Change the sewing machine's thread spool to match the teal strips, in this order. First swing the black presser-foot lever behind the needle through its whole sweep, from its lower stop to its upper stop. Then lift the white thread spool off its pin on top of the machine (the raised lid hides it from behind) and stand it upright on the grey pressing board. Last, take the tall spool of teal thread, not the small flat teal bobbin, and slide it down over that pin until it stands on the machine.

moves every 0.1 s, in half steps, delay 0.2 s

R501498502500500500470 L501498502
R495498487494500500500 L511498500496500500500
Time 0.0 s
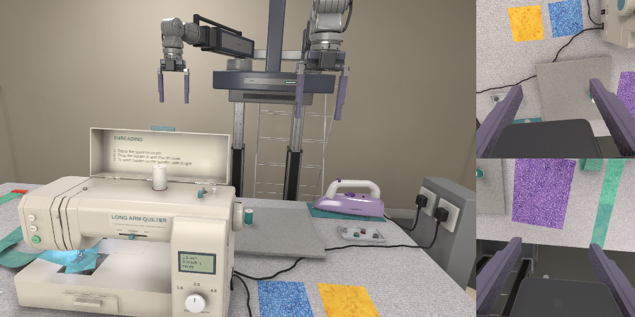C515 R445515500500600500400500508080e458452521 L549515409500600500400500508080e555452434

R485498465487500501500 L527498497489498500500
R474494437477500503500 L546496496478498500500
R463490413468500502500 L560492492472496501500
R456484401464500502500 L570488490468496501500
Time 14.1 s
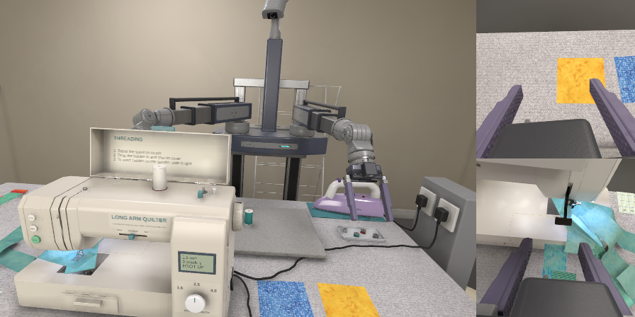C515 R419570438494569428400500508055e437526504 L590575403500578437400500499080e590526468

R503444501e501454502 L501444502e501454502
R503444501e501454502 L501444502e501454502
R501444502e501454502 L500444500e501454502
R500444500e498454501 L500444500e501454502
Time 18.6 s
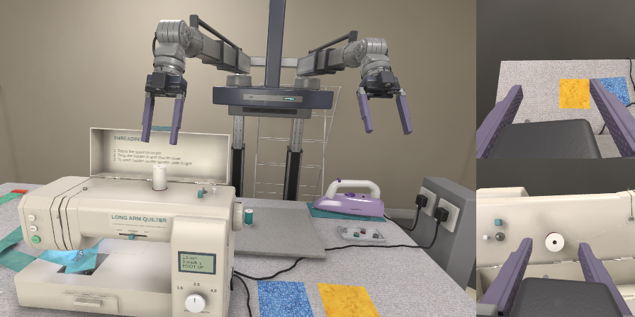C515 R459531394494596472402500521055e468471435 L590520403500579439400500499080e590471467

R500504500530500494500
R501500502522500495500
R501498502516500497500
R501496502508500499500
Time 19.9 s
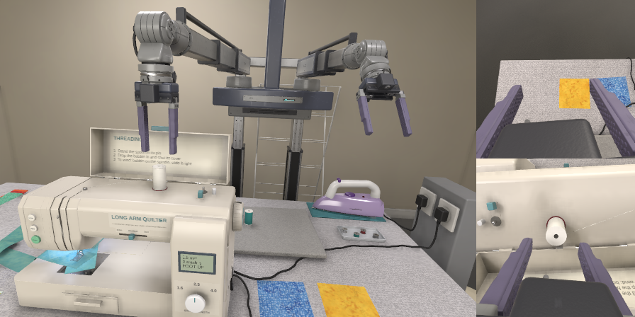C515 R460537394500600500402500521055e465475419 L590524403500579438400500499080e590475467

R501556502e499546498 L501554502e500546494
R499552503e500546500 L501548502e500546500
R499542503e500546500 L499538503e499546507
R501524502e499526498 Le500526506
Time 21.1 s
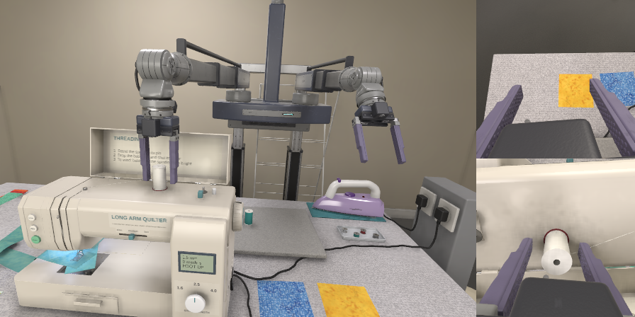C515 R460552394500600500402500521055e465489419 L590539403500579438400500499080e590489467

hold
hold
hold
hold
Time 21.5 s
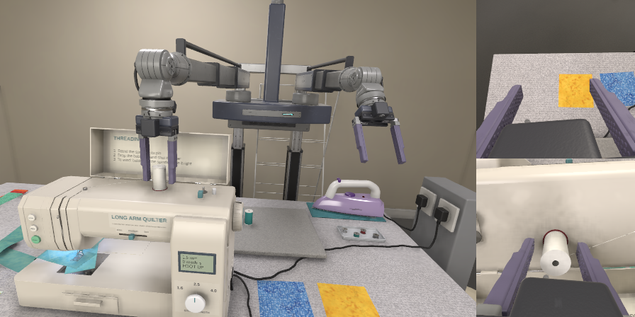C515 R459552394500600500402500521042e465489419 L590539403500579438400500499080e590489467

hold
hold
R501496502500500500495
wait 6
R501494502 L501494502
R501482502e499486498 L501482502e500486500
R501466502e499468498 L501466502e500468500
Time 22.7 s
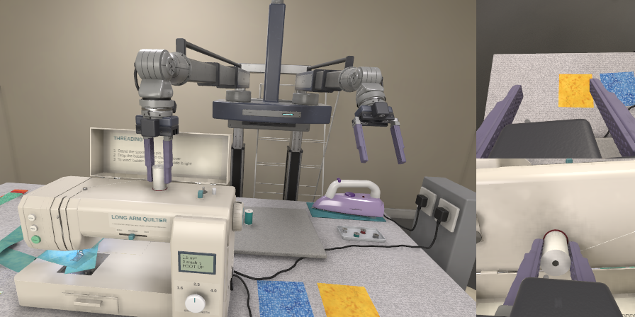C515 R459552394500600500402500521029e465489419 L590538403500579438400500499080e590489467

R501450502e499458498 L501450502e501458502
R499440503e499454498 L501440502e500454506
R499438503e499454498 L501440502e500454506
R501438502e500454500 L499442503e500454504
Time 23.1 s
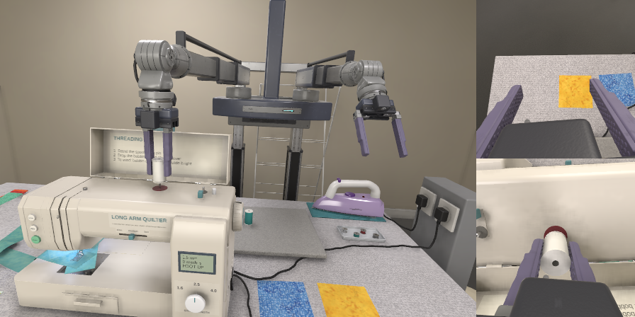C515 R459545394500600500402500521029e465481419 L590532403500578438400500499080e590481467

R501438502e500454500 L501442502e500454504
R501440502e499454498 L501444502e501454502
R501446502e499454498 L501454502e500454496
R501464502e499466498 L499470503e500466494
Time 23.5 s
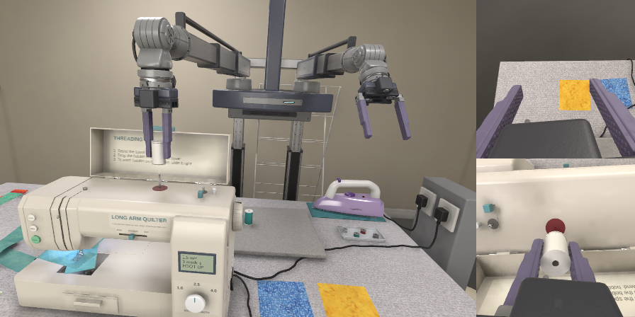C515 R459535394500600500402500521029e465471419 L590521403500578437400500499080e590471468

hold
hold
hold
hold
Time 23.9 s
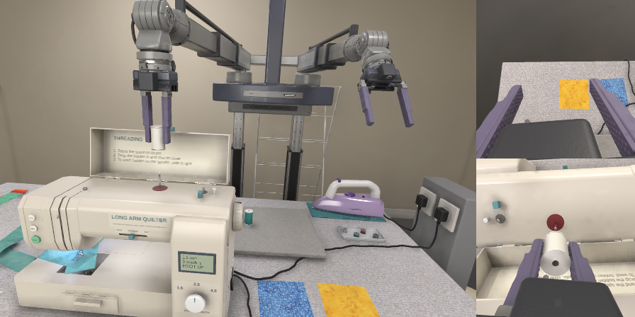C515 R459529394500600500402500521029e465467419 L590516403500579438400500499080e590467467

hold
R499496503492500501500
R499494503482500503500
R500490504470500506500
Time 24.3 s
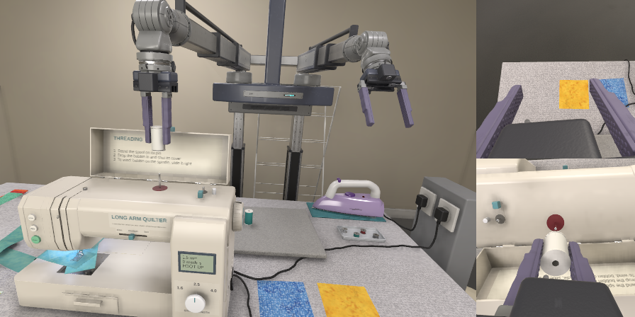C515 R459530394500600498402500521029e465467419 L590516403500579438400500499080e590467467

R502484504465500508500
R502478504461500510500
R501472502460500508500
R502468504460500508500
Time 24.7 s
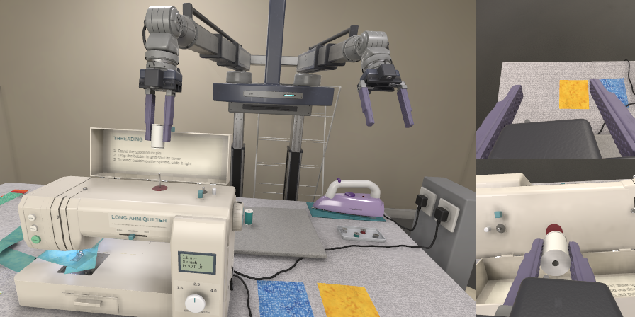C515 R459527394494597475402500522029e468467434 L590516403500579438400500499080e590467467

R502462506460500508500
R511456511460498508500
R521452519462496507500
R543452540465494508500
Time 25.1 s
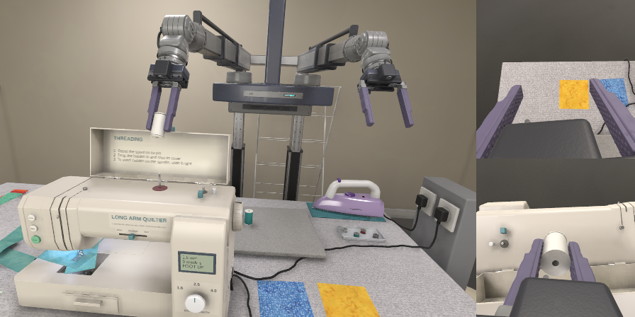C515 R461519395489583446402500521029e472467451 L590516403500579438400500499080e590467467

R565456557470492506500
R581468568480490504500
R587482572490488502500
R588494574497486499500 L501498502
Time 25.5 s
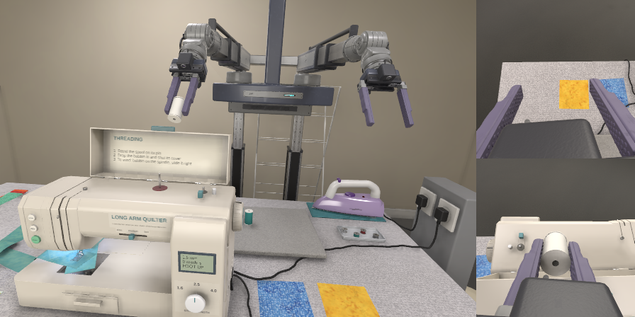C515 R472512405489573432401500516029e483467472 L590516403500579438400500499080e590467467

R588498576499486498500
R588500576502488499500
R590502575503488501500
R588504576504488500500
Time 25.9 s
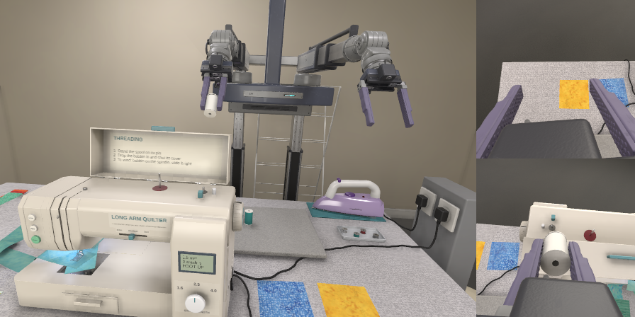C515 R490512421495572430400500507029e495467489 L590516403500579438400500499080e590467467

R587504576504488500500
R585506579506488500500
R583508578506488500500
R584510580509488501500
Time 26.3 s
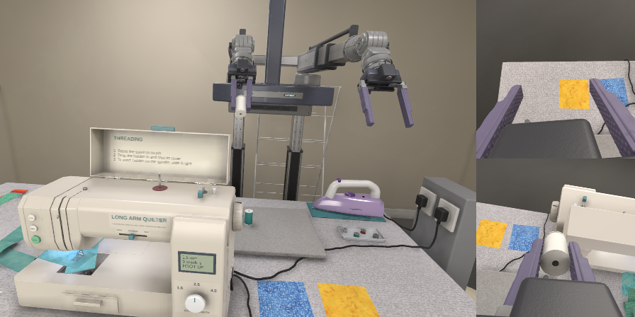C515 R509513436500574432400499498029e508467504 L590516403500579438400500499080e590467467

R584512582511488500500
R584512580511488500500
R581512579511488500500
R573510571509488501500
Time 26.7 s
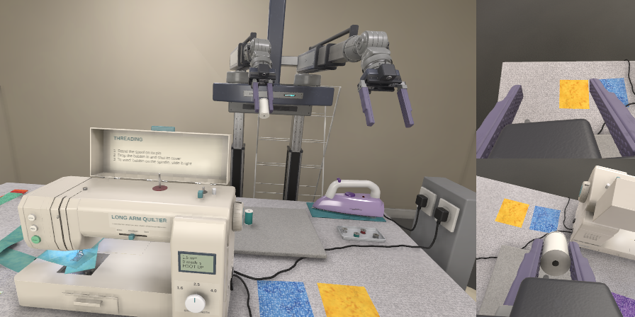C515 R526516453506578437401499490029e519467517 L591516403500579438400500499080e590467467

R563510562509490501500
R548508547506492500500
R533504532504494498500
R516502517504498498500
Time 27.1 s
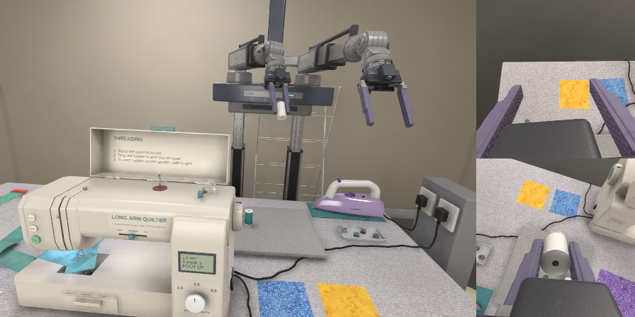C515 R540518466509581442401499483029e527467526 L591516403500579438400500499080e590467467

hold
hold
hold
hold
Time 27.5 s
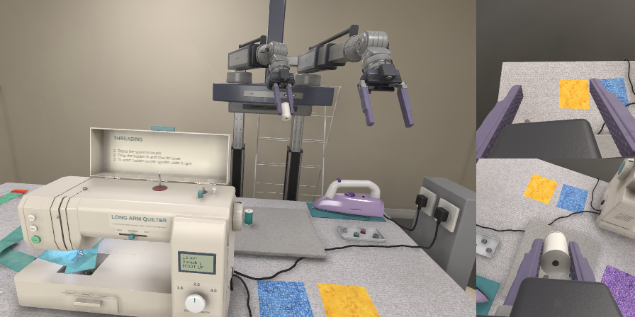C515 R542518468510582444402500482029e528467527 L591516403500579438400500499080e590467467

hold
hold
R497498499
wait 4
R501504502e501506502 L500504500e500506500
R501512502e501514502 L500512500e500514500
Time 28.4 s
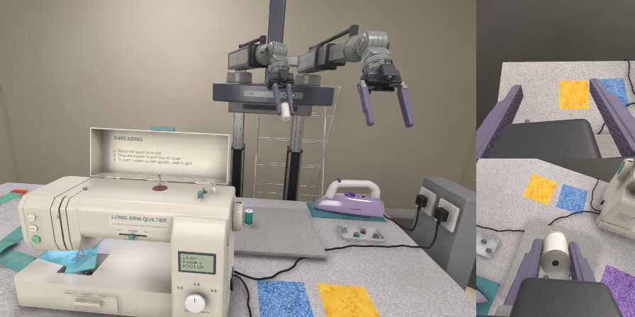C515 R542518468510582444402500482029e528467527 L591516403500579438400500499080e590467467

R500520500e501524502 L500522500e500524500
R498528501e498530501 L499528503e500530500
R498536501e498538501 L499536503e501538502
R498542501e500542500 L500542500e500542500
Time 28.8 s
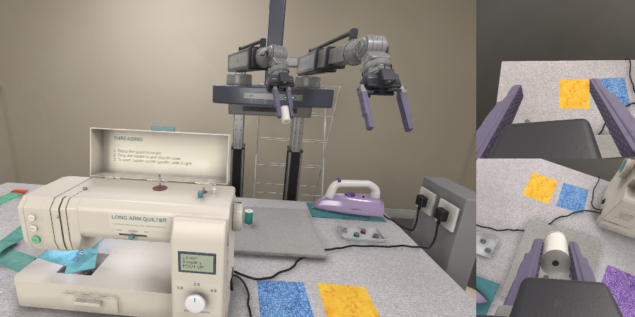C515 R542522468510582444402500482029e528471527 L591520403500579439400500499080e590471467

R500548500e501546497 L500548500e500546496
R500554500e502546495 L500554500e500546494
R501558502e501546493 L498558501e499546492
R501554502e500546496 L498554501e500546494
